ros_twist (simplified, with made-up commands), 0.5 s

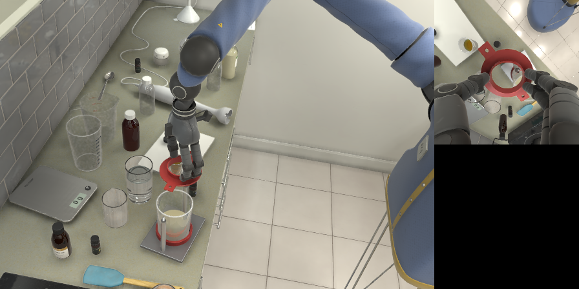R 753 -35 1112, 1 -1 -100, -64 77 -1, 69, tips 0 -46 176, 15 45 178, -15 45 178. Base. Camera 559 892 2022, 8 -75 -66, -98 -18 8

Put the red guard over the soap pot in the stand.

twist: {linear: {x: -0.014, y: 0.160, z: -0.014}, angular: {x: -0.01, y: 0.00, z: -0.04}}
gripper: {position: 0.054}
thumb: {thumb_x: 0.000, thumb_y: 0.000, thumb_z: 0.000}
index: {index_x: 0.000, index_y: 0.000, index_z: 0.000}
middle: {middle_x: 0.000, middle_y: 0.000, middle_z: 0.000}
cmd_vel: {linear: {x: 0.000, y: 0.000}, angular: {z: 0.000}}
